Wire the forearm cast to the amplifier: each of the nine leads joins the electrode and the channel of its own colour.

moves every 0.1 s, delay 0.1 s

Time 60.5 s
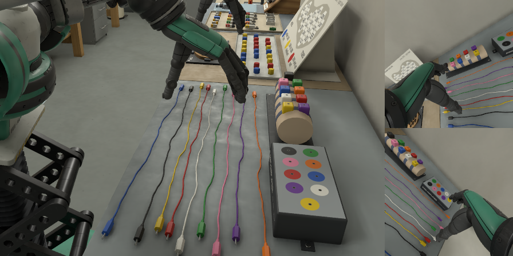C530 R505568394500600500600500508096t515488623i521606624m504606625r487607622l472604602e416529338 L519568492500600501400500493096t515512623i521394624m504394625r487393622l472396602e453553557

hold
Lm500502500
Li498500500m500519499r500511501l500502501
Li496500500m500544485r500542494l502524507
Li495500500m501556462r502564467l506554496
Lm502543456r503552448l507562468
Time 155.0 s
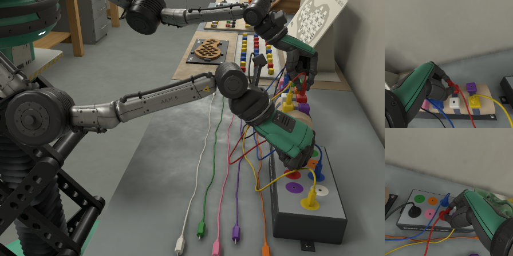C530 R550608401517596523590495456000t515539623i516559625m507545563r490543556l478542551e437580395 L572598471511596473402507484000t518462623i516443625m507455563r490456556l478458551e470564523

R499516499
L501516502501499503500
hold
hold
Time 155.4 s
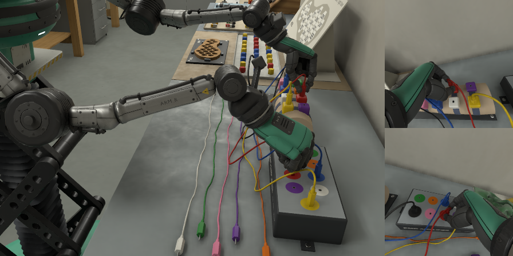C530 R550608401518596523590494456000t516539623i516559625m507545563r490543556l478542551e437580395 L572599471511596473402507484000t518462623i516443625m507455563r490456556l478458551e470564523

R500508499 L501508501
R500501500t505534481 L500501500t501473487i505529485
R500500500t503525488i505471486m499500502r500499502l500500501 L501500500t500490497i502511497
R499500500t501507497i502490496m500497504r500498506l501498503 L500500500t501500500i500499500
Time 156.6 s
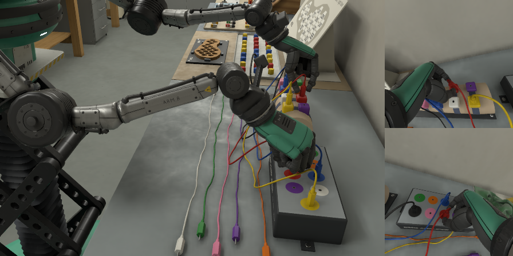C530 R550608401515596523590496456010t515529624i515565625m506543574r490540566l479539559e437580395 L572599471509596474402505483009t517470624i515436625m507455565r490458558l478459553e470564522

R500474498498499501500 L500467502503501500500i500501500m499500505r500501504l500501504
R499467497497499501500t500498500i500501500 L499461503504501500500t499501500i500499500m500500505r500500504l500501504
R495464494494498502500 L496455508506502500500m500500502l500500502
R489466492492498503500 L489458514508503501500t500501500m500500502
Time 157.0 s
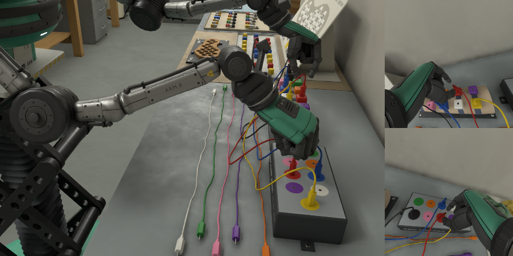C530 R550601400514597521590496457009t515530624i515564625m506543574r490540566l479539560e440578394 L572589471509597477401505484010t515470624i515435625m506457572r490460564l479461558e472560523

R479479488489497504500 L478473525511504501500e500499525
R470495485487496505500 L467493534514504501500
R465506483485495506500 L460506541516504501500
R464507483485495505500 L458509541516505502500
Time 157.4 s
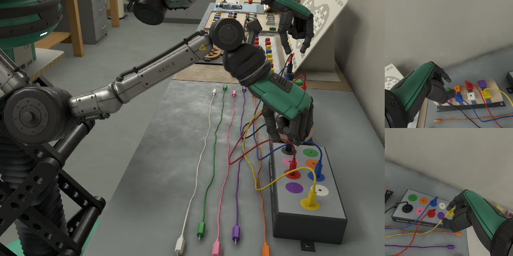C530 R543590395509599507592494461012t515528624i515565625m506543574r490540566l479539560e438577389 L565576481508599491401507489011t515471624i515434625m506457574r490460566l478461559e473560531

R464508482485495505500 L459510541516505502500
R464509482485495506500 L459510540516505502500
R466510483485495506500 L459510541517505502500
R467510484485495506500e475501478 L459511541517505502500e478502542
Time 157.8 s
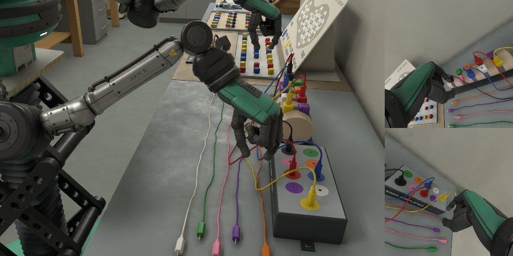C530 R528593387503599486595493469012t515528624i515565625m506543574r490540566l479539560e428581381 L548579498507599512400507497011t515472624i515434625m506457574r490460566l478461559e465566548

R467511484484495506500 L460514540517505502500
R467513484484495506500 L461520538518505502500
R466518484485495506500 L465529534517505502500
R465522482487496505500 L470537530515504502500
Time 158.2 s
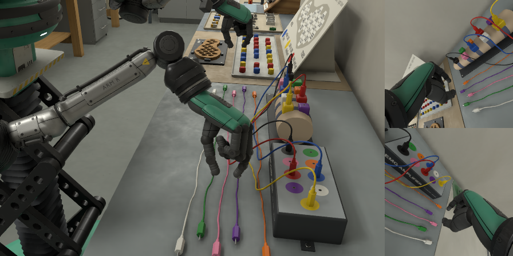C530 R514598380497594465597494477012t515528624i515565625m506543574r490540566l479539560e417581373 L532584514507594534400505506011t515472624i515434625m506457574r490460566l478461559e455567564

R468526484489497504500 L477546523512503502500
R473528487491497504500 L483551516510503501500
R480528490493498503500 L489550510508503501500
R485524492494498503500 L493544507507502501500
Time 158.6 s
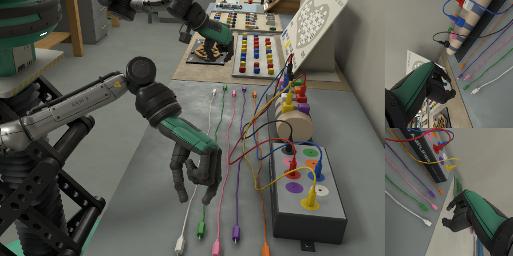C530 R502607373494586450598497483012t515528624i515565625m506543574r490540566l479539560e404580367 L522601525508587550401502512011t515472624i515434625m506457574r490460566l478461559e445568573

R489519494495498502500 L495535505505501500500e494505500
R491514496496499502500 L495527503504501500500
R495508498 L497515503
R498503499499500500500
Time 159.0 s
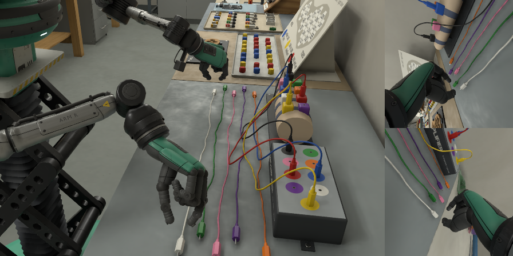C530 R496615371493582444599499485012t515528624i515565625m506543574r490540566l479539560e399580365 L520616527508582556401501514011t515472624i515434625m506457574r490460566l478461559e442570573

hold
hold
hold
R500508501 L501507500500502500500
R500516501500499500500 L501515500500503500500
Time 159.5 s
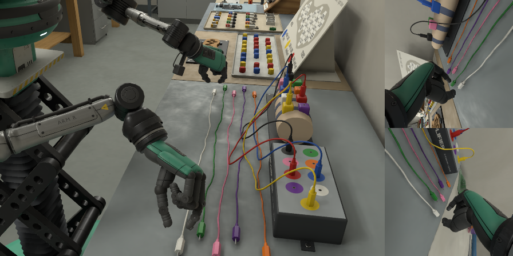C530 R496616370493582443599499485012t515528624i515565625m506543574r490540566l479539560e398580365 L519617528508582557401500514011t515472624i515434625m506457574r490460566l478461559e442571573

R500520501 L500520501
R501517500 L500517500500501500500
R500514500 L500514500
R500510500 L500510500
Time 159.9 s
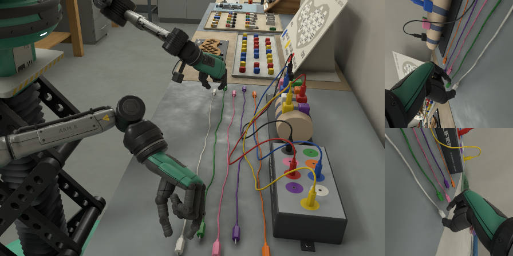C530 R496623371493582443599499486012t515528624i515565625m506543574r490540566l479539560e398581366 L520624528510582556401500517011t515472624i515434625m506457574r490460566l478461559e440572573

R500507500 L500507500
R500505501 L500506500
hold
R499502500
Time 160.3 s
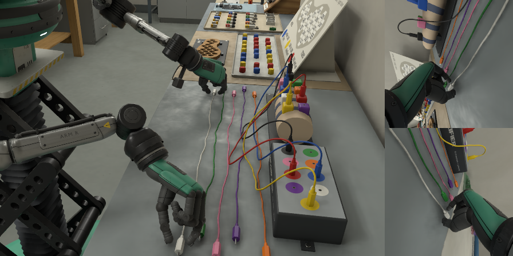C530 R496626371493582443599498486012t515528624i515565625m506543574r490540566l479539560e397582367 L520627528510582556402500517011t515472624i515434625m506457574r490460566l478461559e440573572

R500501500
Li500501500
hold
Rt501505500i500496500 Lt500496500i500505500
hold
Ri500496500 Lt501496500i501506500
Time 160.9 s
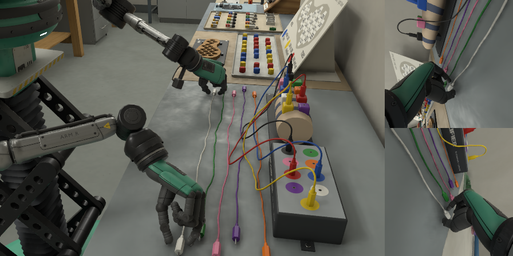C530 R496627371493582443599499486011t514528624i515565625m506543574r490540566l479539560e397582367 L520628528510582556402500517011t514471624i515434625m506457574r490460566l478461559e440573572

Rt501504500i501495500 Lt501496500i501507500
Rt501504500i501495500
Ri501495500 Lt500496500i501508499
Rt500504500i500494500 Lt500496500i501509499
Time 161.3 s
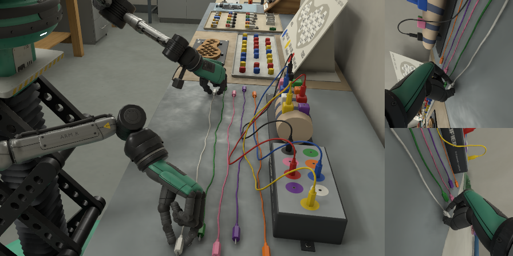C530 R496626371493582443599498486003t515534624i516561626m506543574r490540566l479539560e397582367 L520627528510582556402500517003t515466624i515439626m506457574r490460566l478461559e440573572

Rt500501500i500497499 Lt500499500i501505499
Rt501505498i501493497m500500499r500500499l500500499 Lt501495498i502509497m500500499r500500499l500500499
Rt501510497i502489496m500500497r500500497l500500497 Lt501490496i502512495m500500497r500500497l501500497
R495500500t502511496i502488496l501500497 L495501501t501488496i502513495
